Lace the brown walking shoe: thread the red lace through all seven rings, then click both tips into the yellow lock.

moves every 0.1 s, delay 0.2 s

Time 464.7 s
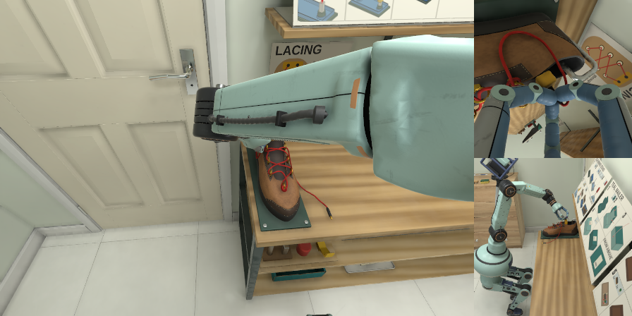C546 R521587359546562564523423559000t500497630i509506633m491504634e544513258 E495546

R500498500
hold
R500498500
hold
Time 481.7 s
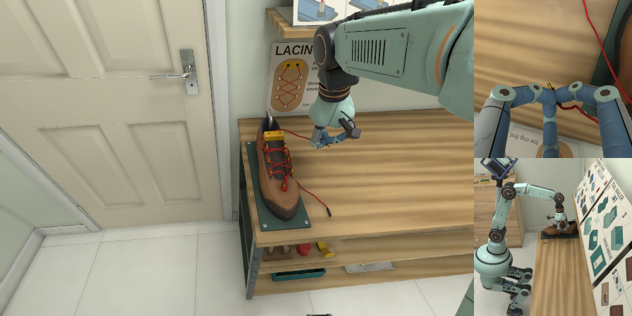C546 R559595354524597507407521530000t500497630i506507634m490501635e551515263 E495546

R504540508491481486500
R504536506493484487500
R502528504496490492500
R501519501499496497500
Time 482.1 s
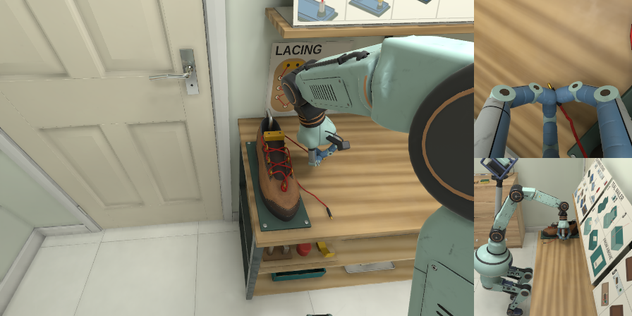C546 R562612357543590504410543499000t500497630i506507634m490501635e548521274 E495546

R500513500
R500509500
R500505500
hold
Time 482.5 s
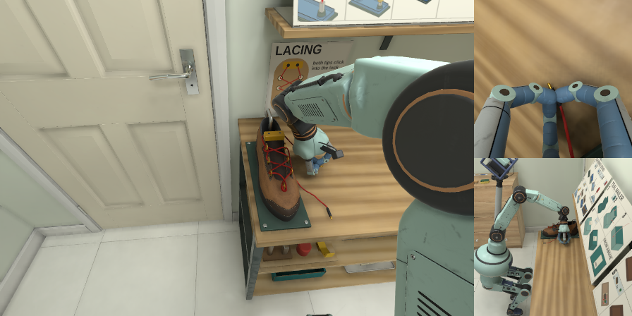C546 R562620358548588505413548492000t500497630i506507634m490501635e547524279 E495546

hold
hold
R498500502
R497500504
R496500505
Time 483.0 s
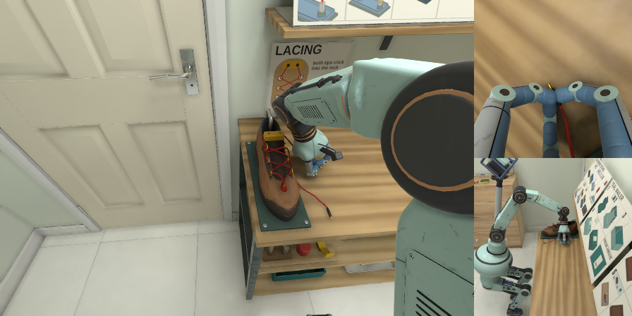C546 R562620358547588505412548492000t500497630i506507634m490501635e547524279 E495546

R496500505
hold
hold
hold
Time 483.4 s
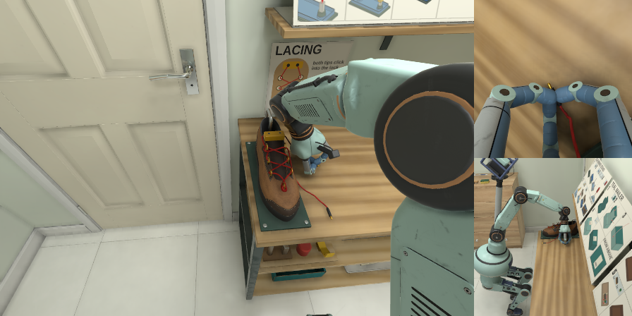C546 R561620360548588505412548492000t500497630i506507634m490501635e546525280 E495546

hold
Rt500506495i487489487m517494485
Rt500501499i493493493m511497491
Rt500495501i500497497m503502496
Rt500493502i503499499m500503498
Ri503499499
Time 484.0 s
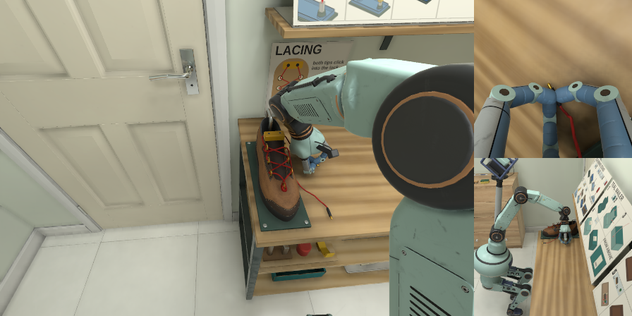C546 R561620360547588505412548492000t500496630i507507634m490500635e546525280 E495546

Rm501503499
Ri501500500m501503499
hold
Rt500494501i505503500m496505500
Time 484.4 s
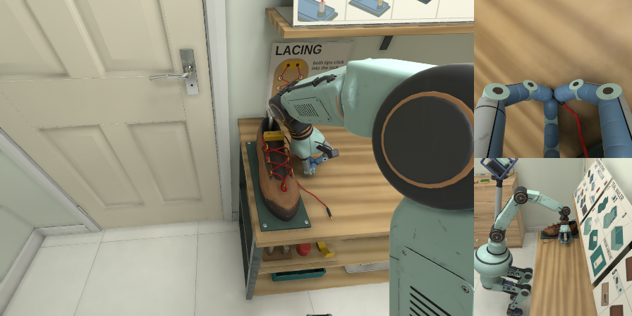C546 R561620360547588505412548492005t500490632i510505632m490503633e546525280 E495546

Rm495504500
Rt500495500
Rm498501500
hold
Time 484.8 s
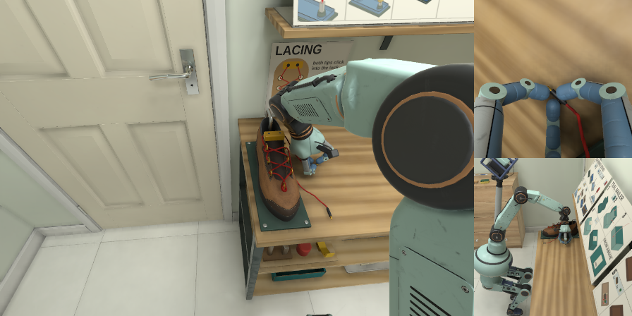C546 R561620360547588505412548492013t500485633i513507632m487508633e546525280 E495546

hold
hold
hold
hold
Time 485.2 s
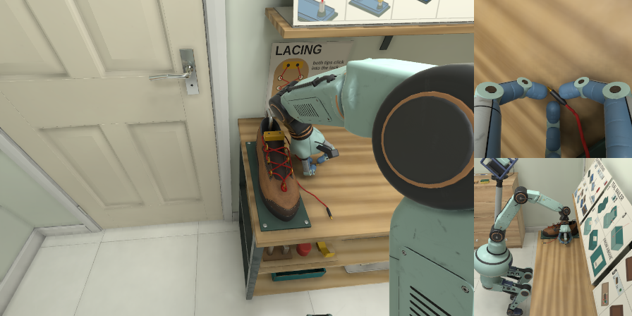C546 R561620360547588505412548492017t500483632i515508633m485509633e546525280 E495546

hold
hold
hold
hold
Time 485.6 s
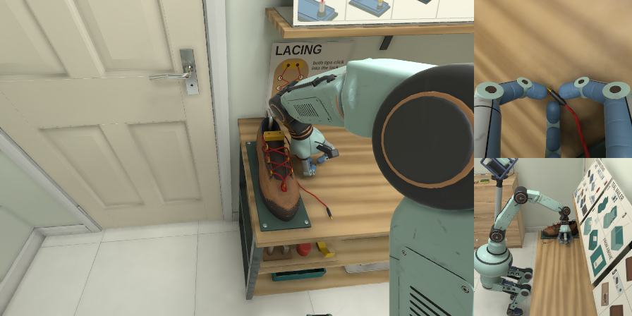C546 R561620360547588505412548492017t500483632i515508633m485509633e546525280 E495546

hold
hold
hold
hold
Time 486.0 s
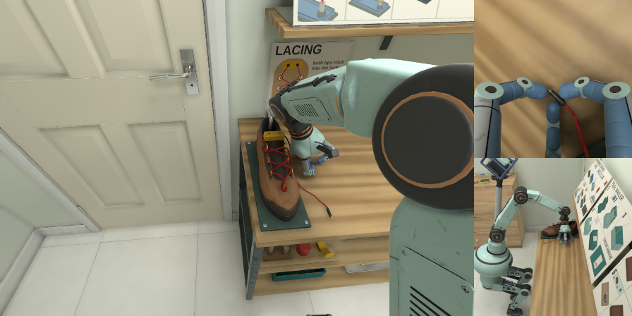C546 R561620360547588505412548492017t500483632i515508633m485509633e546525280 E495546

hold
hold
hold
hold
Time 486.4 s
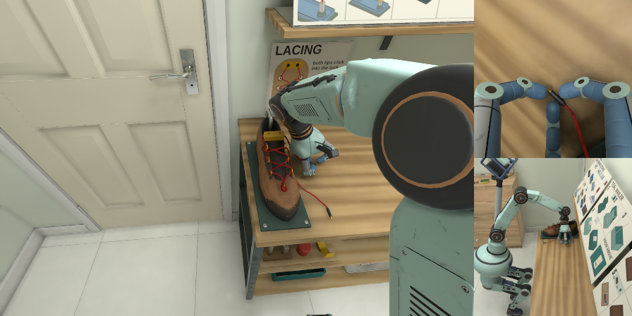C546 R561620360547588505412548492017t500483632i515508633m485509633e546525280 E495546

hold
hold
hold
R496501501499503500500
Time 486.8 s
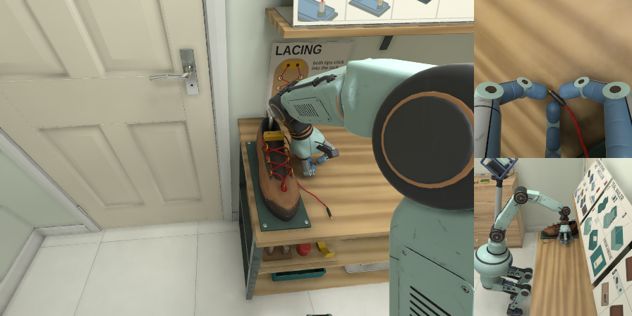C546 R561620360547588505412548492017t500483632i515508633m485509633e546525280 E495546

R493502502499505499500
R494502502499504499500
Ri499501500
hold
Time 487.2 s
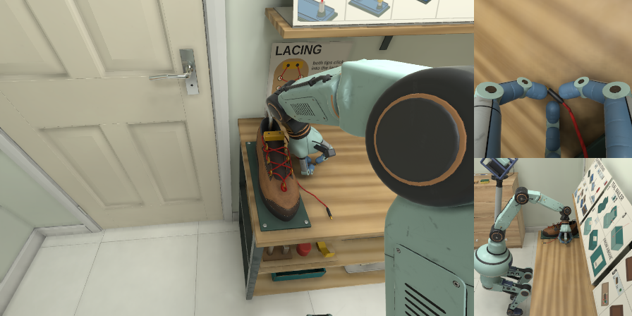C546 R559621360548588503413548495017t500483632i515508632m486508632e545527282 E495546

Ri499501501
Rm500501501
hold
hold
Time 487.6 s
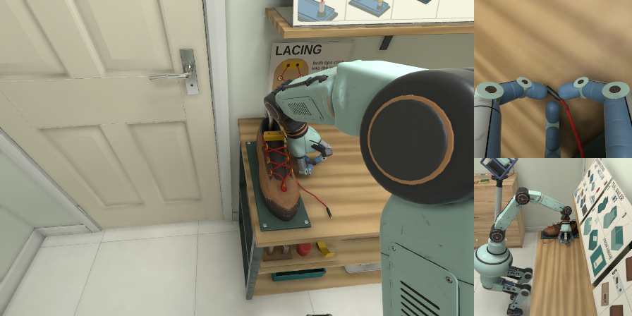C546 R559621361548588502413548496016t500483632i514508632m486507632e545527283 E495546

Rm500502501
hold
Rt500505500i496498500m504499501
Rm504498500
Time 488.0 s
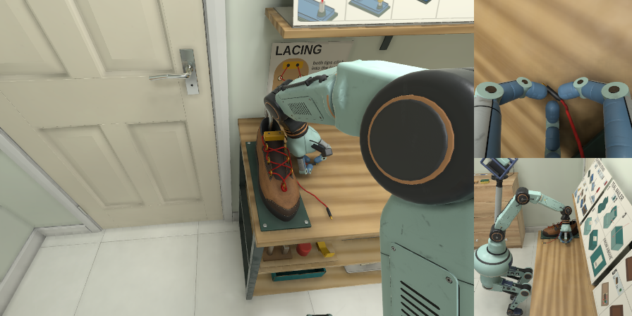C546 R559621361548588501413548496016t500483632i514508633m486507632e545527283 E495546

Rt500505500i496498500m504498500
Rt500504500i496498500m504498500
Rt500504500i496498500m504498500
Rt500504500i499500500m500501500
